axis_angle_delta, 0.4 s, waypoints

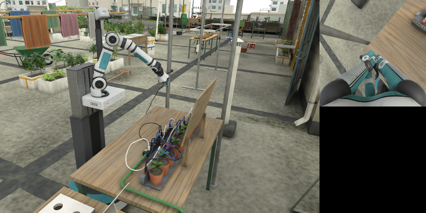R 468 440 312, 18 61 -77, -21 -74 -64, 13, tips 0 9 142, 6 16 146, -11 12 143, -16 -7 146, 0 -5 148. Base. Camera 1231 -1438 983, -37 84 -40, 91 42 3

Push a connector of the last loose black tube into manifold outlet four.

position: 0.0 0.0 2.6; gripper: 2.7; thumb: 0.0 1.2 -0.8; index: -3.3 -0.8 -2.0; middle: 0.0 -2.7 -1.6; ring: 3.0 -1.3 -2.0; little: 2.7 1.5 -2.2
base: 0.0 0.0 0.0
